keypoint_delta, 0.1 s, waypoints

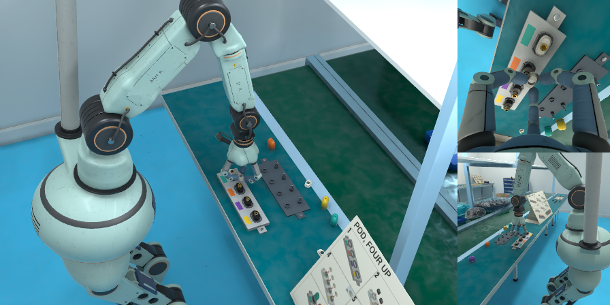R 58 1294 1260, 0 100 1, 93 -1 37, 21, tips 0 -19 132, 16 9 132, -16 9 132. Base. Camera 1348, 1 69 73, 100 -1 0

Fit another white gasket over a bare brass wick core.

R498504492504500501496500497t500500499i499500500m501500500 B500500500
